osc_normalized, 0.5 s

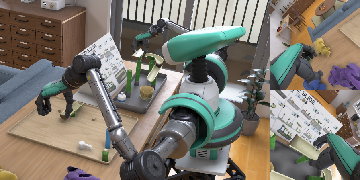R 469 -572 215, 3 3 -100, 100 1 3, 33, tips 15 21 124, 24 69 125, 6 69 125, -10 43 56, -22 41 51. L 433 388 370, 0 -1 -100, -100 -1 0, 50, tips 15 -14 124, 21 -79 126, 4 -80 125, -12 -80 122, -27 -82 109. Base. Camera -63 1220 975, 25 -84 -47, -94 -33 9

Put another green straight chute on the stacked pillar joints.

[0.002, -0.001, -0.041, 0.000, 0.000, 0.000, 0.63, -0.006, -0.082, 0.026, 0.004, 0.039, 0.009, 0.003, 0.047, 0.018, 0.000, 0.000, 0.000, 0.000, 0.000, 0.000, 0.000, 0.000, 0.000, 0.000, 0.000, 0.000, -0.05, 0.000, 0.000, 0.000, 0.000, 0.000, 0.000, 0.000, 0.000, 0.000, 0.000, 0.000, 0.000, 0.000, 0.000, 0.000, 0.000, 0.000, 0.000]
